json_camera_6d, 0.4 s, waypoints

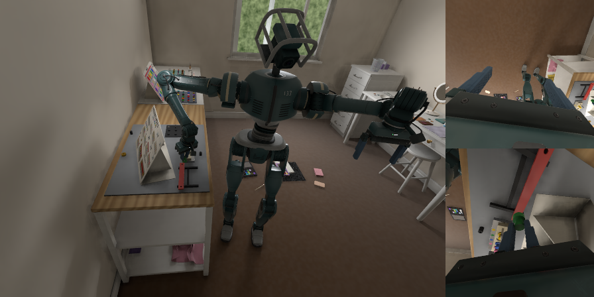R -211 44 1224, -26 63 74, -76 34 -55, 20. L 512 31 749, -7 81 59, -99 -13 6, 110. Base. Camera 906, 7 -81 -59
{"right": {"position": [-0.211, 0.044, 1.224], "rotation": [0.595, 0.703, -0.391, -0.762, 0.338, -0.552], "gripper": 0.020}, "left": {"position": [0.512, 0.031, 0.749], "rotation": [-0.128, 0.575, -0.808, -0.989, -0.132, 0.063], "gripper": 0.110}, "base": [0.000, 0.000, 0.000]}

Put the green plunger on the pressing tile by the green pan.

{"right": {"position": [-0.218, -0.040, 1.345], "rotation": [0.391, 0.787, -0.477, -0.897, 0.210, -0.389], "gripper": 0.014}, "left": {"position": [0.512, 0.031, 0.749], "rotation": [-0.128, 0.575, -0.808, -0.989, -0.131, 0.063], "gripper": 0.110}, "base": [0.000, 0.000, 0.000]}
